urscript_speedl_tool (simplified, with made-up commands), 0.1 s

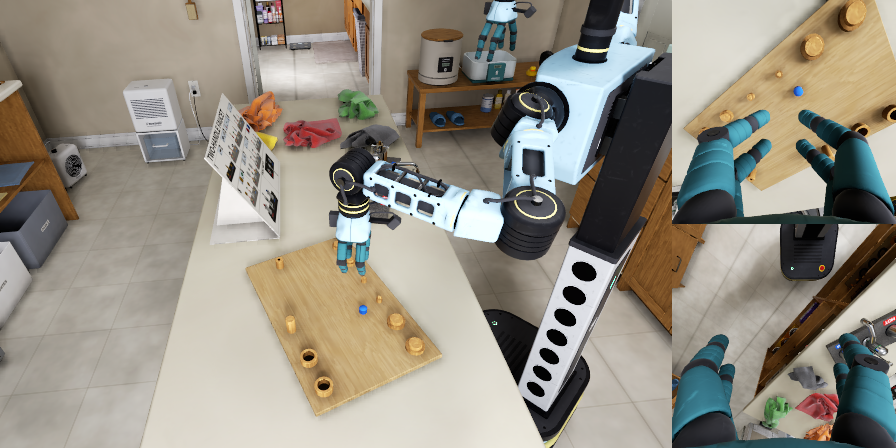R 451 398 1336, 0 100 0, -70 0 -71, 112, tips 19 -66 131, 19 66 131, -19 66 131, -19 -66 131. L 17 632 699, 0 100 1, -20 1 -98, 29, tips 19 23 131, 19 -22 131, -19 -22 131, -19 22 131. Base. Camera 767, -2 61 80, 100 4 0

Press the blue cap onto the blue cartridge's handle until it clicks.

right: speedl(in_tool([0.000, 0.000, 0.000, 0.00, 0.00, 0.00]), a=5)
right: rq_move(0)
right: set_thumb([0.000, 0.000, 0.000])
right: set_index([0.000, 0.000, 0.000])
right: set_middle([0.000, 0.000, 0.000])
right: set_ring([0.000, 0.000, 0.000])
left: speedl(in_tool([0.004, 0.018, 0.157, 0.00, 0.00, 0.00]), a=5)
left: rq_move(190)
left: set_thumb([0.000, 0.000, 0.000])
left: set_index([0.000, 0.000, 0.000])
left: set_middle([0.000, 0.000, 0.000])
left: set_ring([0.000, 0.000, 0.000])
set_base([0.000, 0.000, 0.00])
